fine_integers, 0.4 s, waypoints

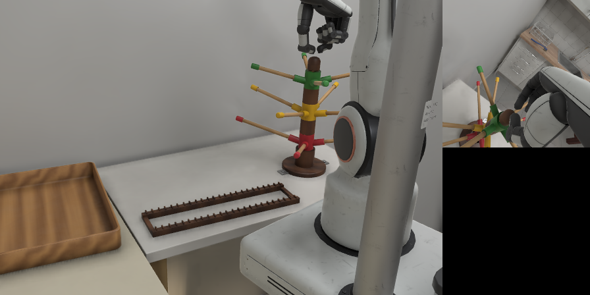R 485 -354 332, 0 0 -100, -13 -99 0, 1, tips 24 50 155, 25 83 157, 9 62 105, -14 57 94, -30 56 85. Base. Camera -327 658 617, 70 -59 -40, -64 -77 2
48466,-35398,33192,-31324,2007,33,107,2444,5017,15467,2549,8332,15688,880,6177,10521,-1397,5724,9376,-3025,5552,8486,0,0,0

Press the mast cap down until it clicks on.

48466,-35398,32392,-31335,2127,10,0,2451,5589,15472,2654,7688,15694,865,6188,10545,-1399,5724,9380,-2956,5505,8438,7,-3,0
